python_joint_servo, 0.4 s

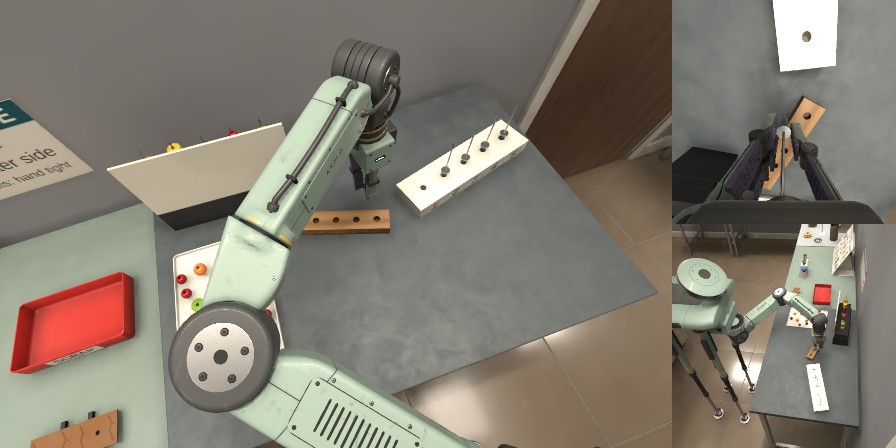R joints -50 106 80 97 -107 -98 33, 730 -10 955, 0 0 -100, -99 -12 0, 16. Torso joints 617. Base. Camera 382 125 1486, 48 -8 -88, -34 -94 -10
arm.servo_j([-0.866, 1.849, 1.390, 1.693, -1.869, -1.712, 0.573])
arm.gripper.move(0.016)
torso.move(0.617)
base.move(0.000, 0.000, 0.000)

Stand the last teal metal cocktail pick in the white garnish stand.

arm.servo_j([-0.692, 1.882, 1.413, 1.701, -1.897, -1.678, 0.306])
arm.gripper.move(0.012)
torso.move(0.619)
